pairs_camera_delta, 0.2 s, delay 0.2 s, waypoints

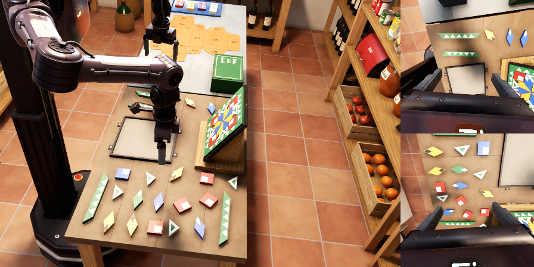R -115 44 1168, -8 74 67, 3 -67 74, 110. L -159 -314 1495, -8 74 67, 95 25 -17, 110. Base. Camera 1073, 7 -74 -67

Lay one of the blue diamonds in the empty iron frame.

R: position x=-2 y=+1 z=-2 rotation rx=+0.2 ry=+0.1 rz=-0.1 | L: position x=-2 y=+0 z=-1 rotation rx=-0.3 ry=-0.2 rz=-0.4 | base forward=+15 left=+19 turn_left=+1.1
